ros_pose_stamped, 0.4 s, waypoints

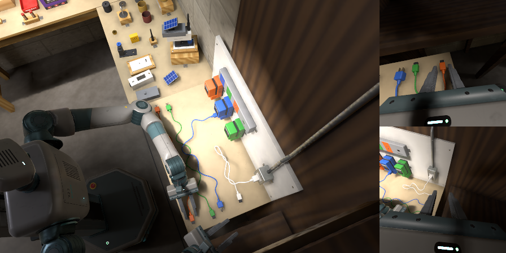R 615 -377 316, 75 16 -64, 20 -98 0, 39. L 506 -270 21, -5 -75 -66, -100 6 0, 35. Base. Camera 522 -335 1278, 10 34 -93, 93 -37 -3
right_pose: {position: {x: 0.6150, y: -0.3772, z: 0.3161}, orientation: {x: -0.902, y: -0.091, z: -0.420, w: 0.045}}
right_gripper: {position: 0.0388}
left_pose: {position: {x: 0.5061, y: -0.2695, z: 0.0206}, orientation: {x: 0.624, y: -0.664, z: 0.281, w: 0.302}}
left_gripper: {position: 0.0347}
base: {forward: 0.0000, left: 0.0000, turn_left: 0.000}

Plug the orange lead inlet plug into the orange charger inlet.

right_pose: {position: {x: 0.6150, y: -0.3768, z: 0.3163}, orientation: {x: -0.902, y: -0.091, z: -0.420, w: 0.045}}
left_pose: {position: {x: 0.5064, y: -0.2719, z: 0.0184}, orientation: {x: 0.623, y: -0.662, z: 0.285, w: 0.304}}
left_gripper: {position: 0.0000}
base: {forward: -0.0001, left: 0.0000, turn_left: 0.000}
